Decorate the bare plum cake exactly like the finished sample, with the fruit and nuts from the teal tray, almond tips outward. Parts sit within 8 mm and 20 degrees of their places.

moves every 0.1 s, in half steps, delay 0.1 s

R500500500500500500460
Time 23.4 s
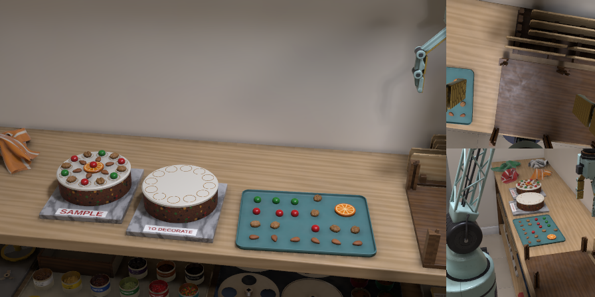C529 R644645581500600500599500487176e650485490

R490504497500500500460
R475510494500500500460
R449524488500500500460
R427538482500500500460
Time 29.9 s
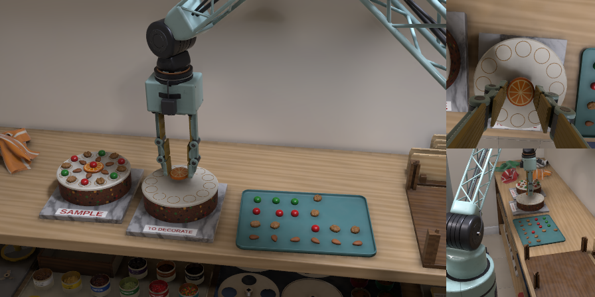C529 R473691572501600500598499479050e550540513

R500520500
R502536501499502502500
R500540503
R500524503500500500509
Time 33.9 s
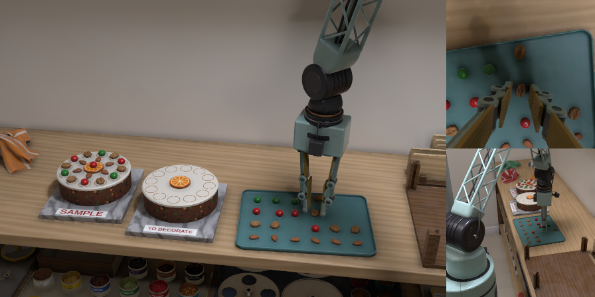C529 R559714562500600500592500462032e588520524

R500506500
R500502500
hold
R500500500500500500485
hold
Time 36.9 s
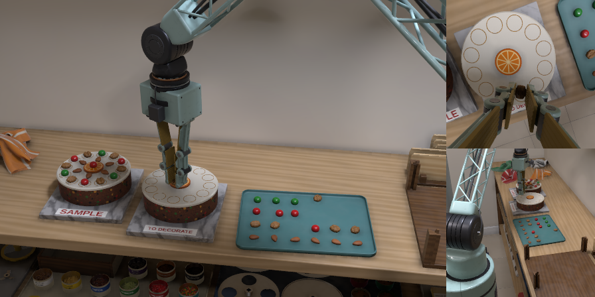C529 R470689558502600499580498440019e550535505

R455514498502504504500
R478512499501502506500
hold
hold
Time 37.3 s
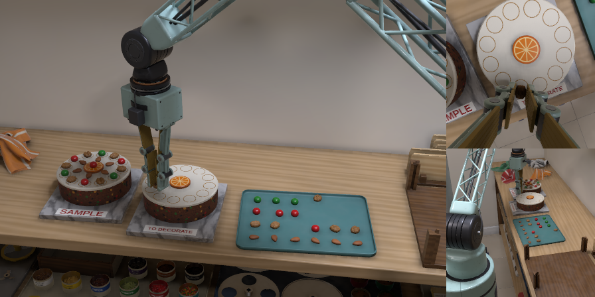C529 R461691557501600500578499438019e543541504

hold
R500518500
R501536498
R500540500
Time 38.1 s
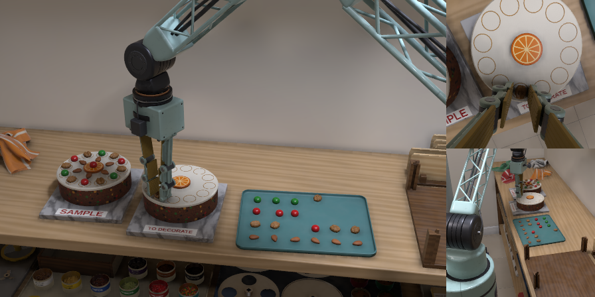C529 R461698557500600500578500438029e542544506

hold
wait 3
R500482500
R508464499500500500505
R540456496
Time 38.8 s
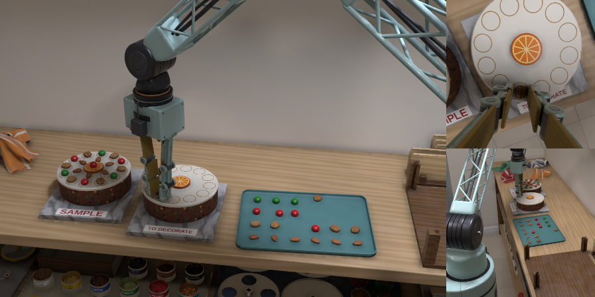C529 R461697557500600500578500438027e542543505

R576468493
R603484490498502499500
R614498488498502499500
R619510489498502499500
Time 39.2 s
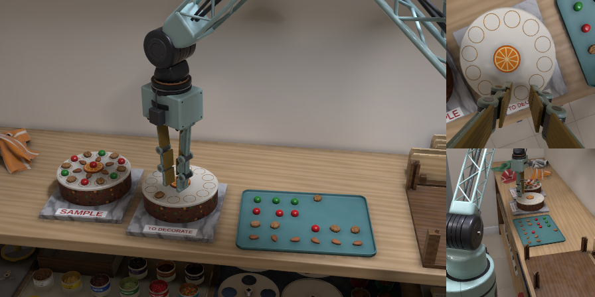C529 R475690556499600501578501438032e552532503

R619516489
R616518489498502496500
R614524488
R614526488498502496500
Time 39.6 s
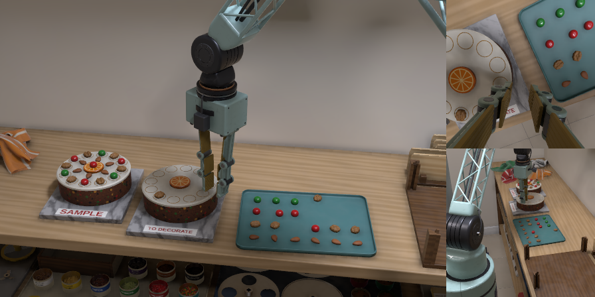C529 R499693553498600501578502437032e564521503

R611530488498502496500
R609534489
R597538491499502494500
R573536493
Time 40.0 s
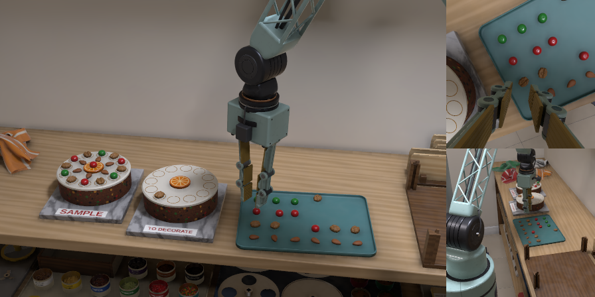C529 R522699551498600500577502436032e573516506

R545530495
R520518497
hold
hold
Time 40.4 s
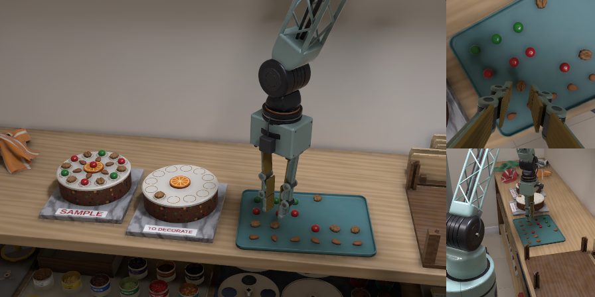C529 R533705549499600500576501435032e575517510

hold
R500518500
R500536500
R500546500
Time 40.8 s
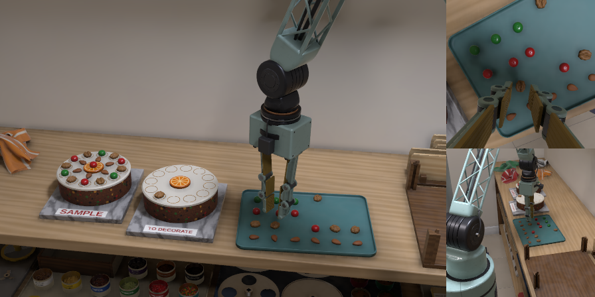C529 R533706549500600500576500435032e574518510

R500538500
R500526500
R500518500
R500510500
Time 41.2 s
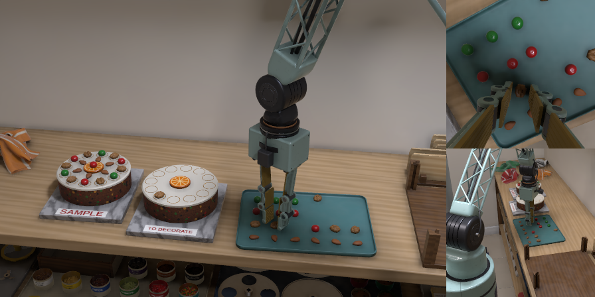C529 R533714549501600500576499435032e570523514

hold
hold
R500498500500502500484
hold
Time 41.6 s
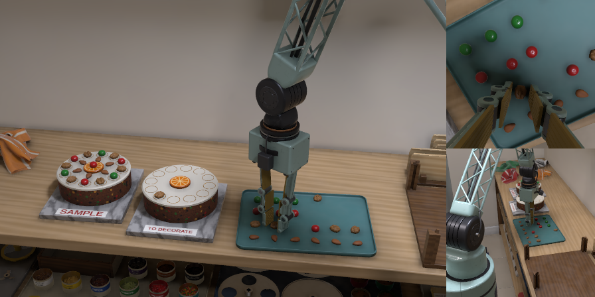C529 R533715549500600500576500435032e570524514

hold
hold
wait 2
R500484500
R497466500
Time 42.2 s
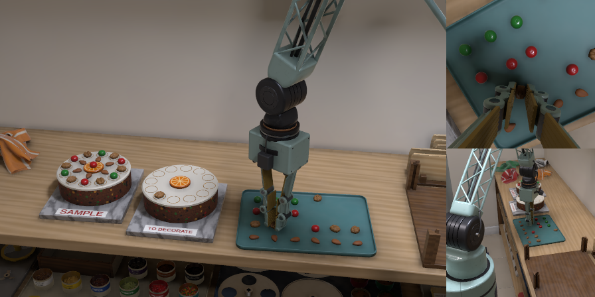C529 R533715549500600500576500435019e570524514

R484442506500510500500
R465434512500522500500
R439436520498530499500
R418446525498532499500
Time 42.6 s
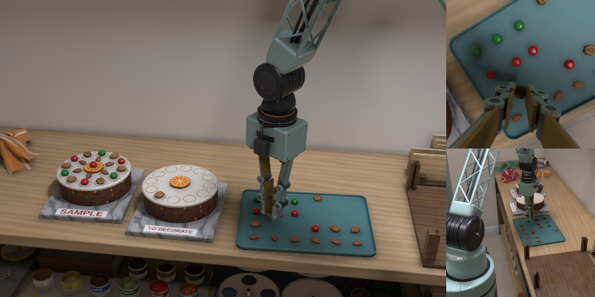C529 R530705551500600500571501429019e573518509

R405460530498534499500
R399466531502534501500
R398474533502536504500
R398476533502534504500
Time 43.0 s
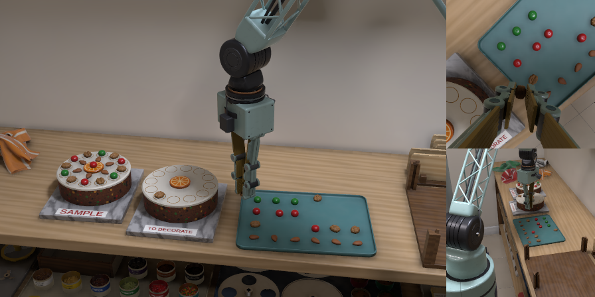C529 R512695556502600499552499414019e568520507

R398480533502534504500
R398484533500534503500
R395486533502536504500
R395490533502534504500
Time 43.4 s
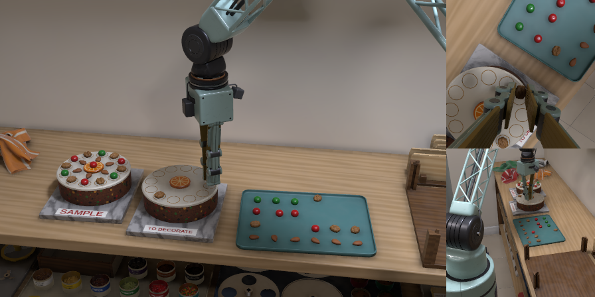C529 R491690563502600499529499404019e560528509

R395494533502534504500
R397498535502534504500
R401504533502534504500
R410508527502530504500
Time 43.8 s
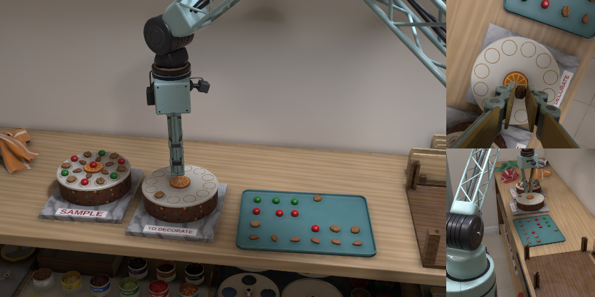C529 R470688570502600499504499400019e549541512

R433516521502524504500
R457520516502516504500
R480516508
R492506501502502504500
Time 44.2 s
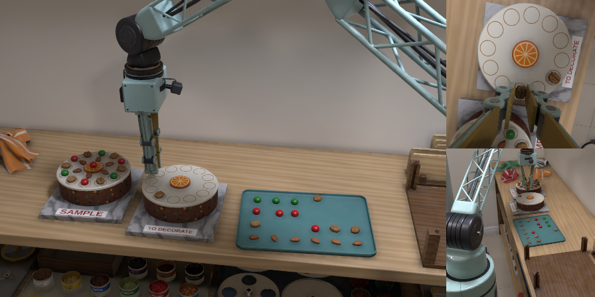C529 R455690575502600499487499401019e540553514

hold
hold
R500520500
R498536499
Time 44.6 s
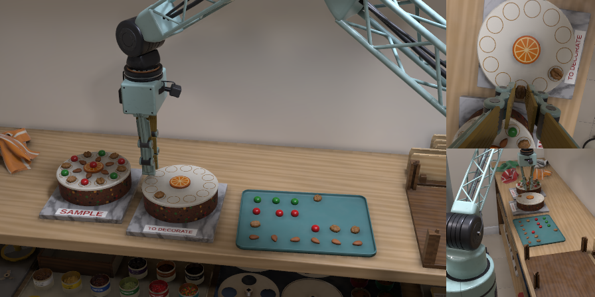C529 R454691575500600500486500401019e541553514

R498540499
R500524500502500501510
R500508500502500501508
R500502500
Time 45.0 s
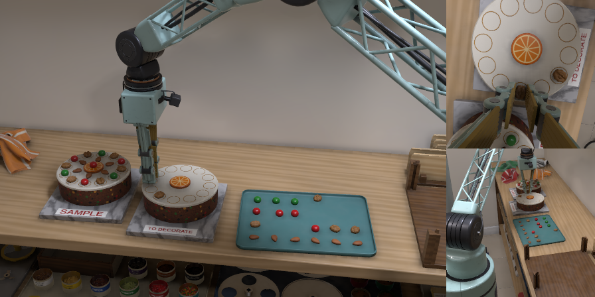C529 R454697575500600500486500401019e539556515

hold
hold
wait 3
R500484500
R504468498500500500505
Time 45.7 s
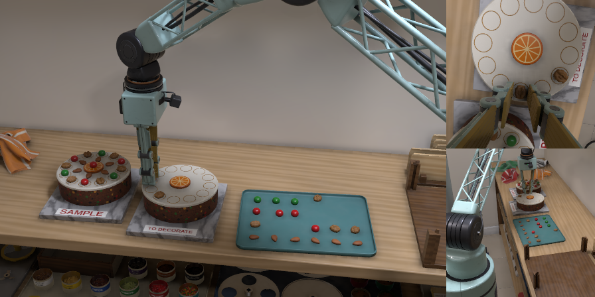C529 R454698575500600500486500401027e539556515

R527456490500496500500
R556462481500492500500
R580472474500490500500
R595484467498488499500
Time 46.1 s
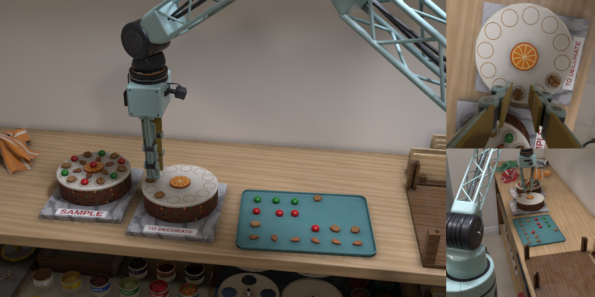C529 R459691573500600501488501401032e544548513

R599498465498486499500
R602504464497486498500
R600508463498486496500
R598514466498484496500
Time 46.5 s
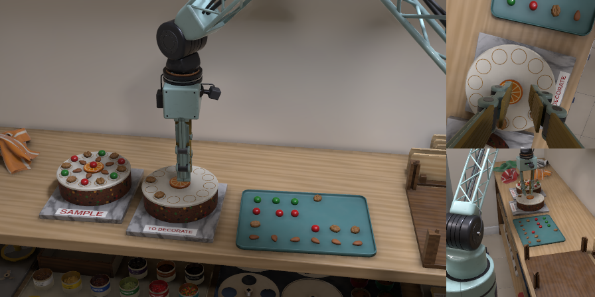C529 R479689566498600501498501400032e555532509

R598518466498484496500
R599520467498486496500
R597526464498486496500
R593532466498486496500
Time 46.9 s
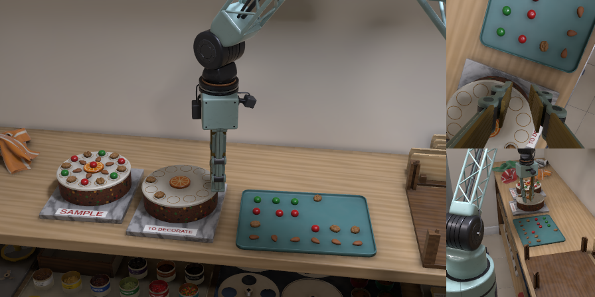C529 R500693559498600501509501400032e565522506

R585540470498486496500
R572544475498488496500
R547542482498490496500
R526536491498494496500
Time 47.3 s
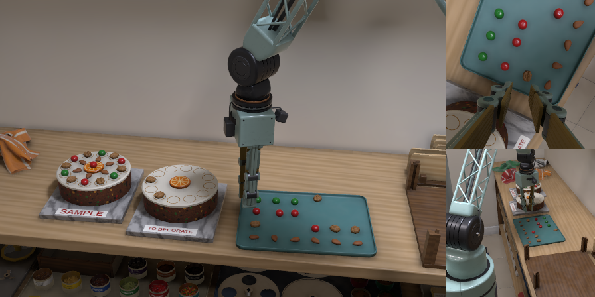C529 R517700552498600501519501402032e570519507

R510520497
hold
hold
R500500500
